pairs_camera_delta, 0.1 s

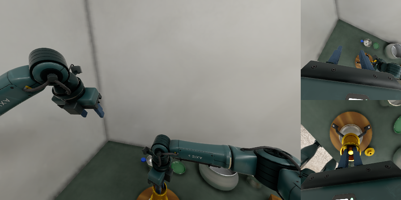R 39 359 469, 0 95 32, 53 -27 80, 15. L -208 50 413, 2 57 82, 100 2 -4, 53. Base. Camera 677, 0 -94 -33

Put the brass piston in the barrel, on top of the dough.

R: position x=+0 y=+1 z=+1 rotation rx=+0.5 ry=+0.0 rz=+0.0 grip=+15 | L: position x=+0 y=+0 z=+0 | base forward=+0 left=+0 turn_left=+0.0
